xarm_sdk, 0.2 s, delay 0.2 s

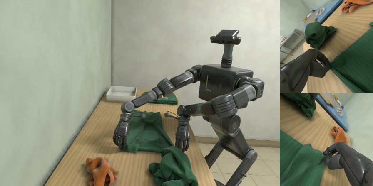R 688 -58 30, 10 -4 -99, 56 83 2, 0, tips 16 48 121, 27 55 126, 5 57 126, -13 49 122, -27 51 109. L 414 107 30, 1 2 -100, -64 -77 -3, 0, tips 17 -47 121, 22 -61 125, 4 -59 124, -13 -55 122, -28 -57 109. Base. Camera 1120 932 678, -45 -84 -29, -89 46 5
right.set_servo_cartesian([688.4, -57.7, 29.8, 178.7, 6.1, 146.1])
right.set_gripper_position(0)
right.move_thumb(15.7, 48.0, 121.1)
right.move_index(27.5, 55.3, 125.6)
right.move_middle(4.5, 56.8, 125.9)
right.move_ring(-12.7, 49.4, 122.0)
right.move_little(-27.2, 51.0, 109.4)
left.set_servo_cartesian([413.8, 106.6, 30.3, -178.5, 0.2, -39.9])
left.set_gripper_position(0)
left.move_thumb(17.0, -46.7, 120.6)
left.move_index(22.3, -60.6, 125.4)
left.move_middle(4.5, -59.3, 124.4)
left.move_ring(-12.7, -55.4, 122.1)
left.move_little(-27.8, -57.2, 109.4)
base.move(0.0, 0.0, 0.0)

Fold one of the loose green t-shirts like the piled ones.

right.set_servo_cartesian([689.4, -58.0, 30.1, 178.7, 6.1, 146.1])
right.move_thumb(20.1, 74.5, 105.1)
right.move_index(19.4, 35.6, 115.8)
right.move_middle(5.1, 45.4, 119.6)
right.move_ring(-12.7, 49.8, 122.0)
right.move_little(-27.1, 51.0, 109.4)
left.set_servo_cartesian([421.4, 102.6, 46.5, -178.4, 0.3, -39.9])
left.move_thumb(19.5, -72.3, 105.4)
left.move_index(19.9, -39.1, 116.2)
left.move_middle(4.3, -51.2, 120.8)
left.move_ring(-12.7, -55.3, 122.1)
left.move_little(-27.9, -57.8, 109.4)
base.move(-0.1, 0.1, 0.0)
